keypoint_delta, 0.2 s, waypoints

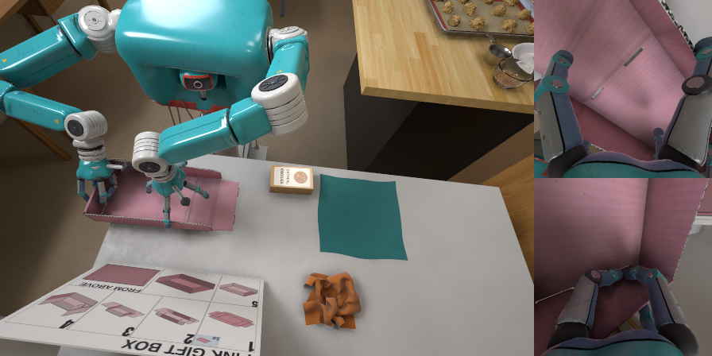R -442 703 288, -5 78 -63, -74 -45 -50, 12, tips 0 -10 122, 11 0 122, 0 15 122, -14 0 123. L -221 681 300, 1 100 1, -8 1 -100, 126, tips 0 96 107, 81 0 117, 0 -96 108, -82 0 117. Base. Camera 1488, 4 88 47, 100 -5 0

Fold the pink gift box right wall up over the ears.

R499502498492494494510505506t500505498i492500496m500493497r510500496 L500505499499499500501500500t500496504i500500500m500503502r500500500 B500500500
